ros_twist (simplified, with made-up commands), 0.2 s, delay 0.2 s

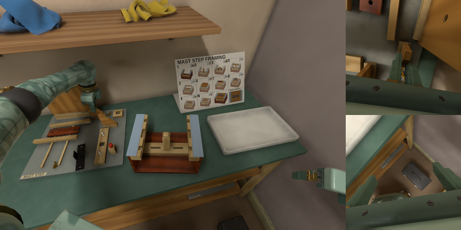R 441 -311 144, 42 1 -91, 0 -100 -1, 110. L 524 577 70, -8 15 -98, 87 49 0, 8. Base. Head 20 46. Camera 150 28 586, 65 24 -72, 34 -94 0

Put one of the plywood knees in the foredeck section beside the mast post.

right_twist: {linear: {x: 0.000, y: 0.000, z: 0.000}, angular: {x: 0.00, y: 0.00, z: 0.00}}
right_gripper: {position: 0.110}
left_twist: {linear: {x: -0.065, y: -0.061, z: 0.154}, angular: {x: 0.32, y: -0.05, z: -0.04}}
left_gripper: {position: 0.000}
cmd_vel: {linear: {x: 0.000, y: 0.000}, angular: {z: 0.00}}
head: {pan: 0.00, tilt: 0.00}
